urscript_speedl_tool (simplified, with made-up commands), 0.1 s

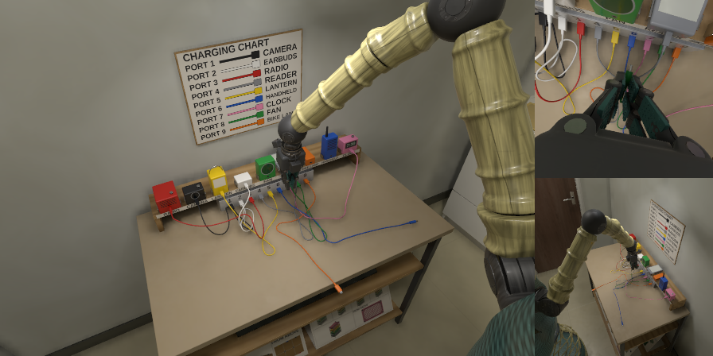R 36 710 820, -5 99 14, 94 0 33, 8. Base. Camera 852, -4 64 76, 100 5 0

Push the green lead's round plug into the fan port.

speedl(in_tool([0.017, -0.021, 0.008, 0.00, 0.00, 0.00]), a=5)
rq_move(255)
set_base([0.000, 0.000, 0.00])
